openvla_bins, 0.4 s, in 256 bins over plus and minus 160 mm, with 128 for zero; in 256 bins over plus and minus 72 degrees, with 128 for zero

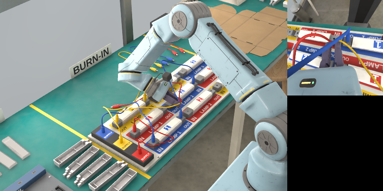R 117 26 1416, 84 54 4, -34 58 -74, 10. Base. Camera 1750, -4 -79 -61

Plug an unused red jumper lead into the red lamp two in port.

94 80 99 131 107 130 1 128 128 128
